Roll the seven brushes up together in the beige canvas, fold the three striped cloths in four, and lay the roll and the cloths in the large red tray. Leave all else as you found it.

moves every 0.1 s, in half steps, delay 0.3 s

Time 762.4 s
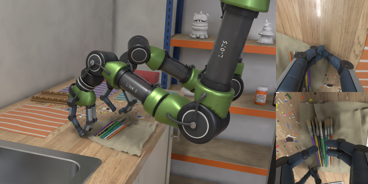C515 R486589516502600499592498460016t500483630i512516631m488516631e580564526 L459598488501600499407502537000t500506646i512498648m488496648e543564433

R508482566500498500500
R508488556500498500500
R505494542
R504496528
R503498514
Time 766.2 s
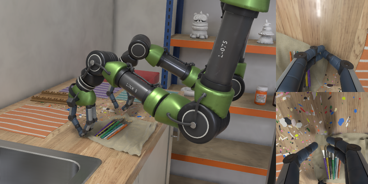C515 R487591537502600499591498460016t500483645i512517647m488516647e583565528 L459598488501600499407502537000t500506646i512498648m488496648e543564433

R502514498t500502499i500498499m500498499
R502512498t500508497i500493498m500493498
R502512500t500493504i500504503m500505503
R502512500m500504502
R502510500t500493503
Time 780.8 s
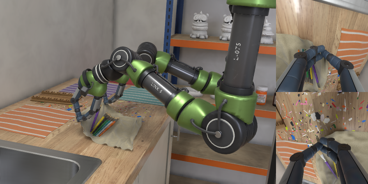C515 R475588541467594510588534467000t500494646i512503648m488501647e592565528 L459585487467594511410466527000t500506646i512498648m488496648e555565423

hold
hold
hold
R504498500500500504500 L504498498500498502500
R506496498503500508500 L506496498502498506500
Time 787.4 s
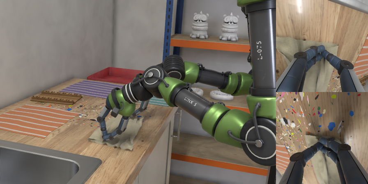C515 R498597533466594510587535464000t500494646i512503648m488501647e617561532 L480596479466594510410465525000t500506646i512498647m488496648e572562404

hold
hold
hold
hold
Rt500516491i500486492m500488493 Lt500483491i500513493m500515493
Rt500507496i500496496m500498497 Lt500493495i500503496m500505496
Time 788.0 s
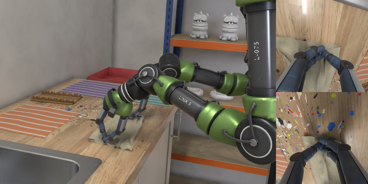C515 R497598533472595509588530464000t500494646i512503648m488501647e614562531 L480598479472596509408470525000t500506646i512498647m488496648e570562407

Rt500494499i500508499m500510499 Lt500506499i500491499m500493499
Rt500489500i500512499m500513499 Lt500511500i500487499m500489499
Rt500487501i500513500m500514501 Lt500513501i500486500m500488500
Rt500492501i500509500m500509501 Lt500509500
Ri500504501 Lt500503500i500496500m500496500
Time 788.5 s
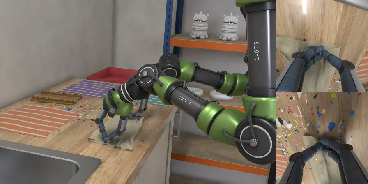C515 R497598533472595509588530464000t500492644i512506646m488505646e614562531 L480598479472595509408470525000t500507645i512495646m488493646e570562407

Lm500499500
Rt500501500i500500501
Lt500499500
hold
hold
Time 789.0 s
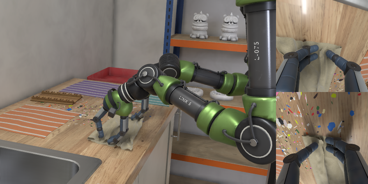C515 R497598533472595509588530464017t500482645i512516647m488516647e614562531 L480598479472595509408470525017t500518645i512484646m488483646e570562407

hold
hold
hold
R500502500i500501500
hold
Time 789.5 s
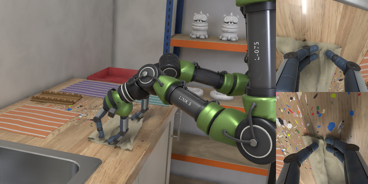C515 R497598533472595509588530464015t500483645i512516647m488516647e614562531 L480598479472595509408470525016t500517645i512484646m488483646e570562407

hold
hold
hold
R502500500
R502496500 L502494500
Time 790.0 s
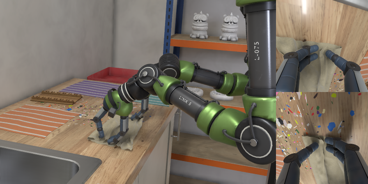C515 R497598533472595509588530464015t500483645i512515646m488516647e614562531 L480598479472595509408470525016t500517645i512484646m488483646e570562407

R504490500 L504490500
R506482500i500502500 L506482498
R510476499500500498500i500501500 L508476495500500498500
R514470495498498494500i500499500 L514470493498500494500
R516466493495498488500i500499500 L517468491497500488500
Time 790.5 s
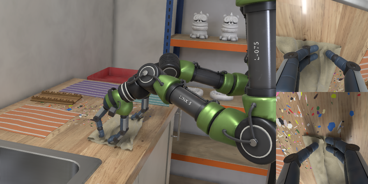C515 R497597533472596509588530464016t500483645i512516647m488516646e614562531 L480597479472595509408470525016t500517645i512484646m488483646e570562407

R515466489495498480500 L523468490495500480500
R515470485492498476500 L525472486492500476500
R517474481492498474500 L529476484492500474500
R515478479492496474500 L531480482492500474500
R514484477492496476500 L529484482492500476500
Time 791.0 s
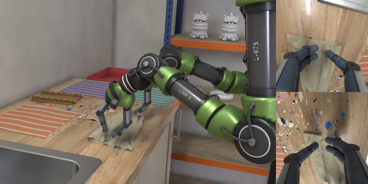C515 R500591532479597506591522464016t500483645i512516646m488516646e612562530 L483591477479597507406478525016t500517645i512484646m488483646e570563408

R512488477495498478500 L527488484493500478500
R511492479495498482500 L525492486493500482500
R509496483497498486500 L519496489495500486500
R505498490 L513498491
R504498494500500496500
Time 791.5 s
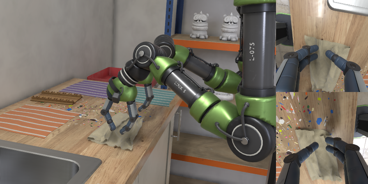C515 R503588528494600502593506465016t500483645i512516646m488516646e603564530 L489588474494600502404494526016t500517645i512484646m488483646e567564412

hold
hold
R502500500
hold
Rt500502500i500499500m500499500 L504500502t500502500i500498500m500498500
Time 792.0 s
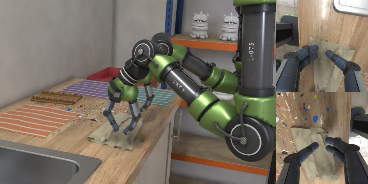C515 R504588526500600500594500466016t500483645i512516646m488516646e600564529 L491587472500600500403500526016t500517645i512484646m488483646e567564413

R502504500500496500500t500507497i500495498m500495498 L510502505500496500500
R500506500500494500500t500502499i500498499m500498499 L516506507500494500500t500502500
R500510500498490498500t500507497i500494498m500494498 L523510509500492500500
R498514498498488498500t500499501i500501501m500501501 L527514512500490498500
R498518498498486498500t500505498i500496499m500496499 L529518512500486498500
R498522500500484500500t500510496i500492497m500492497 L527522512500484498500
R500526500500482500500t500499500i500500501m500500501 L523526509500482498500
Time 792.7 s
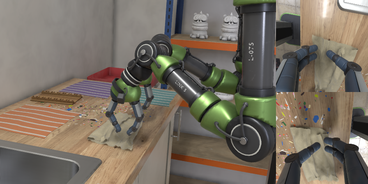C515 R504589526501600500595499469006t500489643i512512645m488512645e600564529 L494589474500600500403500523020t500519645i512482646m488482646e567564412

R500528500500484500500t500502500i500498500m500498500 L516528507500484498500
R502528500t500491505i500506503m500506503 L510530503
R502526500500494500500t500494503 L506530502
R502522500 L502526500
R502516500 L502520500
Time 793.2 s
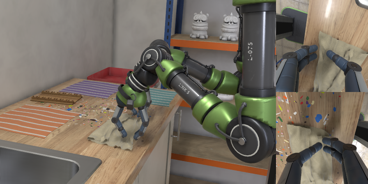C515 R503594526502600499598498480000t500492643i512509645m488509645e601564529 L498594476502600500401502512020t500519645i512482646m488482646e566563410

R502512498 L502514500
L502510500
hold
R502500500
hold
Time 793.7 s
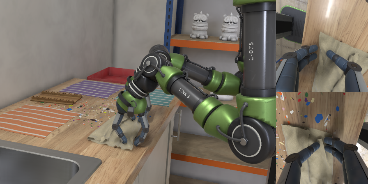C515 R503598526502600500598498482010t500486645i512513647m488513647e603564529 L498598476502600500401502511020t500519645i512482646m488482646e567563409

hold
hold
hold
Lt500501501
hold
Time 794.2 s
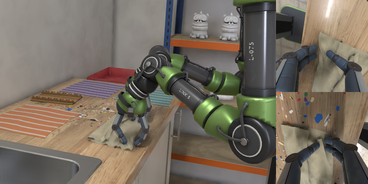C515 R503598526502600500598498482010t500486645i512513647m488513647e603564529 L498599476502600500401502511020t500519645i512482646m488482646e567563409

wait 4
Lt500502500
Rt500505500i500495500m500495500 Lt500495500i500504500m500505500
hold
Rt500505500i500494500m500494500 Lm500505500
Rt500505500i500494500m500494500 Lt500495500i500504500m500505500
Rt500505500i500494500m500494500 Lt500495500i500504500m500505500
Rt500505500i500494500m500494500 Li500504500m500505500
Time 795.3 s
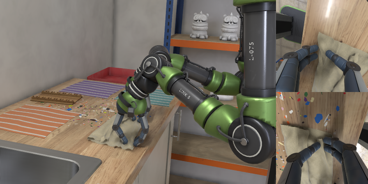C515 R503598526502600500598498482004t500489645i512510647m488510647e603564529 L498599476501600500401501511015t500516645i512484646m488484647e567563409

Rt500505500i500494500m500494500 Lt500496500i500504500m500505500
Rt500504498i500496498m500496498 Lt500496500i500504500m500505500
Rt500508497i500493497m500493497 Lt500496500i500504500m500505500
Rt500512494i500490495m500490495 Lt500496500i500504500m500506499
Lt500496500i500504500m500506499
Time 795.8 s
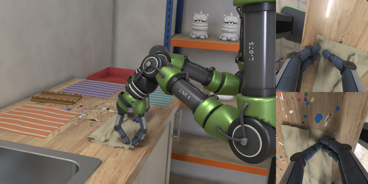C515 R503598526502600500598498482000t500493647i512505648m488505648e603564529 L498599476502600500401502511002t500509645i512489646m488491647e567563409

Lt500496500i500505500
Rt500511495 Lt500496500i500505500m500505500
Li500506500
Lt500498499i500502499m500503499
Lt500493497i500506497m500507497
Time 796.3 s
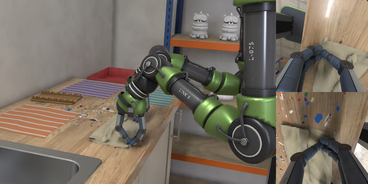C515 R503598526502600500598498482000t500494646i512504648m488504648e603564529 L498599476502600500401502511000t500505646i512494647m488495647e567563409

Lt500489495i500508496m500509495
Lm500510495
hold
hold
hold
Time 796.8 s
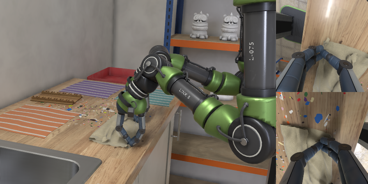C515 R503598526502600500598498482000t500494646i512504648m488504648e603564529 L498599476502600500401502511000t500504646i512495647m488496648e567563409

hold
hold
R502498500 L502500500
R502494500t500515493i500487494m500487494 L502496500t500486493i500511495m500513494
R504490500t500519490i500484492m500484492 L500494500t500482490i500514493m500516492
R506488500i500485492m500483492 L500490500i500514493
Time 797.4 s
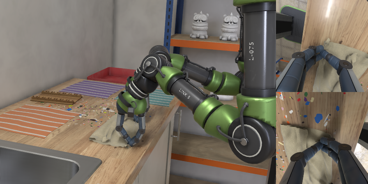C515 R503598526502600500598498482000t500494646i512504648m488504648e603564529 L498599476502600500401502511000t500504646i512496647m488496648e567563409

R508486499 L498486500
R508484499m500486493 L498482500
R510482499500504500500i500486493 L498480500500504500500
R510480499500506500500 L498480500500506500500
R512480499500508500500 L496480500500508500500
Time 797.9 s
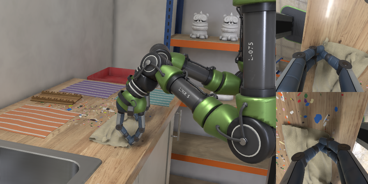C515 R504597526502600500598498482000t500498645i512501647m488501647e603564529 L498597476502600500401502511000t500501645i512497646m488498647e567563409

R512480499500506500500 L496480500500510500500
R512480499500506500500t500497501i500503500m500503500 L494480500500510500500
R512480499500508498500 L494480500500510500500t500504501i500499500m500498500
R514480499500508500500 L494480500500508500500
R514480499500508500500t500500499i500500499m500500499 L494482500500508500500
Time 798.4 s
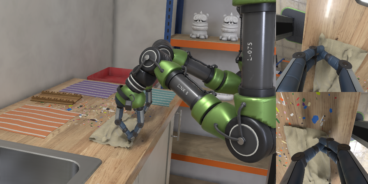C515 R505593526501600500598499479000t500498645i512501647m488501647e604564529 L497594476502600500401502514000t500501645i512497646m488498647e566564411

R514482499500506500500m500499499 L494482500500508500500m500500499
R514484499500506500500t500501499i500498499 L494484498500508500500t500499500m500501499
R512486499500506500500t500502499m500498499 L494484498500508500500
R512488499t500503499i500497499 L496486498i500501499
R508490499m500498499 L498490500500504502500i500501500
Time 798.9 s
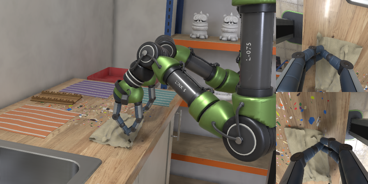C515 R508589526501600499596498473000t500495645i512504646m488504646e604564530 L496590476502600499402502521000t500505646i512496647m488496647e565564412

R506494500500502500500
Rt500502500i500498500 L500498500i500501500
Lt500500499
Rt500501500
Ri500499499m500499500
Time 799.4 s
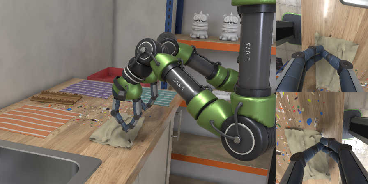C515 R510587526501600499596498471000t500496644i512504646m488504646e605564530 L494587476502600499403502525000t500504646i512496647m488496647e564564413

Rt500501500 Lt500499500i500502499
Rt500501500 Lm500502499
hold
Rt500500499i500499500 Lm500501500
Li500501500
hold
Rt500501500i500498499m500498499
Rt500502500 Lt500500499
Lt500500499
Rt500501500 Li500501499
Ri500499500m500499500 Lt500499500i500501499m500501499
Lt500498500i500501499m500502499
hold
Lm500501499
Rt500500499i500499499m500499499
Rt500500499
hold
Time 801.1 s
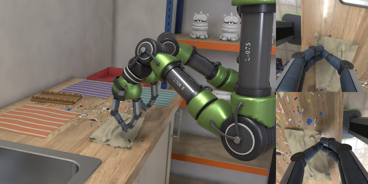C515 R510587526502600499595498470000t500495645i512504647m488504647e605564530 L494587476501600499403502525000t500504645i512496647m488496646e564564413

Rt500502499i500498499m500498499
Rt500503499
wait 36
Rt500501500
hold
Ri500499500
hold
Rm500499500
hold
L504502496t500502500i500498500m500498500
L506508494t500512501i500489501m500489501
L507514489t500517500i500486500m500486500
L509518485t500520500i500480500m500480500
L509520485500502500500
L507520487
L507522491i500496500m500496500
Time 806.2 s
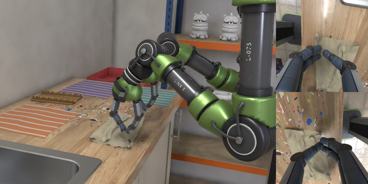C515 R510587526502600499595498470000t500496645i512504647m488504647e605564530 L495588476501600499403501525008t500513646i512489647m488488647e565564412

L506524494
L504526498
L502526498
L502524498
L502520498
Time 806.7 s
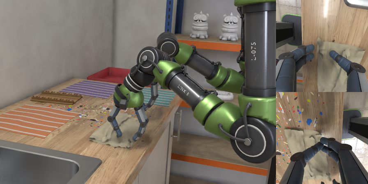C515 R510587526502600499595498470000t500496645i512504647m488504647e605564530 L496593473501600499403502526036t500527645i512474647m488474647e568563409

L502518500
L502514500
hold
L502504500
hold
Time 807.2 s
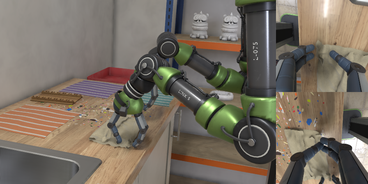C515 R510587526502600499595498470000t500496645i512504647m488504647e605564530 L496598473501600499403502526036t500527645i512474647m488474647e570563408

hold
Lt500501501
Li500501500m500501500
Lt500496500i500505500m500505500
Lt500495500
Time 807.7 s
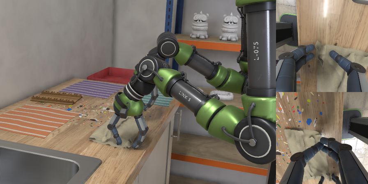C515 R510587526502600499595498470000t500496645i512504647m488504647e605564530 L496599473501600499403501526035t500527645i512474647m488474647e570563408

Li500505500m500505500
Lt500496500i500505500m500505500
Lt500496500i500505500m500505500
Lt500496500i500505500m500505500
Lt500496501i500505500m500505500
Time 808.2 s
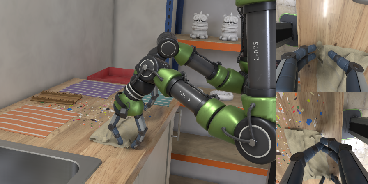C515 R510587526502600499595498470000t500496645i512504647m488504647e605564530 L496599473501600500403501526027t500523645i512478647m488478647e570563408

Lt500497501i500505500m500505500
Lt500496501i500505500m500505500
Lt500495500i500505500m500505500
Lt500495500i500505500m500505500
Lt500495500i500505500m500505500
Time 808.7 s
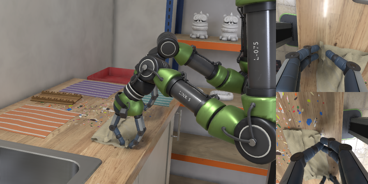C515 R510587526502600499595498470000t500496645i512504647m488504647e605564530 L496599473501600500403501526014t500517645i512486647m488486647e570563408

Lt500496500i500506500m500505500
Lt500496501i500506500m500506500
Lt500496501i500506500m500506500
Lt500495500i500506499m500506499
Lt500498499i500503499m500503499
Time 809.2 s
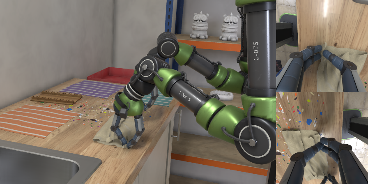C515 R510587526502600499595498470000t500496645i512504647m488504647e605564530 L496599473501600499403501526000t500510645i512493647m488492647e570563408

Lt500495498i500505498m500505498
Lt500492496i500508496m500508496
Lt500490496i500509496m500509496
hold
hold
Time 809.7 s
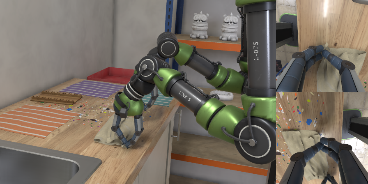C515 R510587526502600499595498470000t500496645i512504647m488504647e605564530 L496599473501600499403501526000t500508646i512495648m488495647e570563408

hold
hold
hold
hold
hold
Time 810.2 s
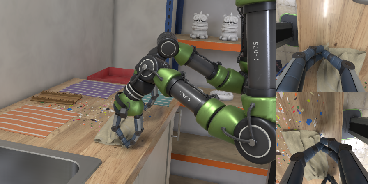C515 R510587526502600499595498470000t500496645i512504647m488504647e605564530 L496599473501600499403501526000t500507645i512496647m488496647e570563408

hold
hold
L500500500t500489495i500510496m500509496
L500498500t500484492i500514494m500513494
L498494500t500482491i500515493m500515493
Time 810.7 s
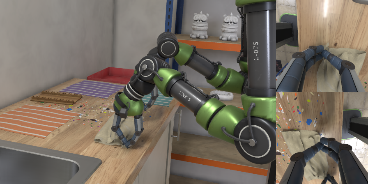C515 R510587526502600499595498470000t500496645i512504647m488504647e605564530 L496599473501600499403501526000t500507645i512496647m488496647e570563408

L498488500
L498486500
L498484500
L498484500
L498484500
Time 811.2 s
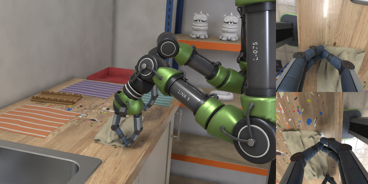C515 R510587526502600499595498470000t500496645i512504647m488504647e605564530 L496598473501600499403502526000t500506645i512497647m488497647e569563408

L498484500
L500486500
L500490500
hold
hold
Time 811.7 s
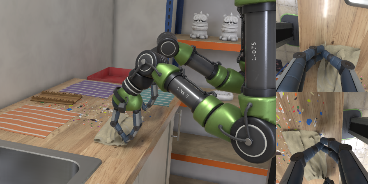C515 R510587526502600499595498470000t500496645i512504647m488504647e605564530 L495595473501600499403502526000t500506645i512497647m488497647e569563410

L502498500
hold
hold
hold
hold
